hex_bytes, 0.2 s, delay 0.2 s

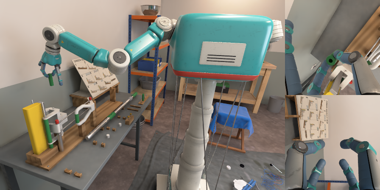R 284 151 1207, -99 2 12, 7 -70 71, 42, tips 0 -28 123, 28 0 123, 0 28 123, -28 0 123. L -448 227 791, -36 91 23, 52 -1 85, 12, tips 0 12 124, 84 0 117, 0 -14 124, -85 0 117. Base. Camera 584, 2 37 93, 100 -4 0

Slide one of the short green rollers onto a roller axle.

800800800800800800AA880080080080080080080080080080080080072262075F830804777FFF800800800800800800800800800800800800800800800
